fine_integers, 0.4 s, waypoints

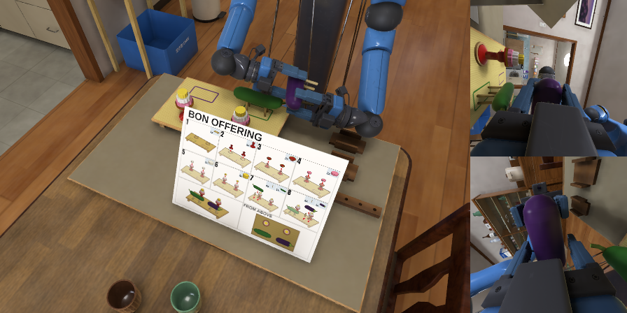R 352 63 933, -25 93 -27, 7 -26 -96, 74. L 415 80 933, 25 -93 26, -7 25 97, 55. Base. Camera 1095 247 1595, -53 -29 -80, -44 90 -3
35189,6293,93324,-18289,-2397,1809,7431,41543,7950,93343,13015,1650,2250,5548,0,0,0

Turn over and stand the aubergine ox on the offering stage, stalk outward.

35220,6356,93264,-18291,-2403,1806,3702,41544,7945,93388,13003,1666,2237,4550,-1,3,1
